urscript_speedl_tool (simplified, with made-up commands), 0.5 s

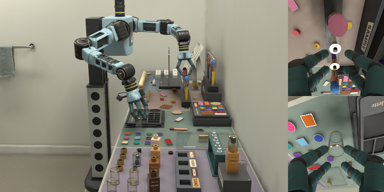R -19 528 1531, 32 94 -11, 32 0 95, 28, tips 19 -22 131, 19 22 131, -19 18 130, -19 -18 130. L 243 431 2027, 7 98 -18, 100 -8 -5, 29, tips 19 24 130, 19 -21 130, -19 -21 130, -19 21 130. Base. Camera 1424, 0 27 96, 100 2 0

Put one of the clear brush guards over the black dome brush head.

right: speedl(in_tool([-0.078, 0.195, -0.080, 0.04, 0.20, 0.01]), a=5)
right: rq_move(198)
right: set_thumb([0.000, -0.003, 0.000])
right: set_index([0.000, 0.004, 0.002])
right: set_middle([0.000, 0.002, 0.000])
right: set_ring([0.000, 0.000, 0.000])
left: speedl(in_tool([0.144, -0.025, -0.177, 0.01, 0.11, -0.47]), a=5)
left: rq_move(206)
left: set_thumb([0.000, -0.012, -0.002])
left: set_index([0.000, 0.016, -0.002])
left: set_middle([0.000, 0.017, -0.002])
left: set_ring([0.000, -0.017, -0.002])
set_base([0.000, 0.000, 0.000])
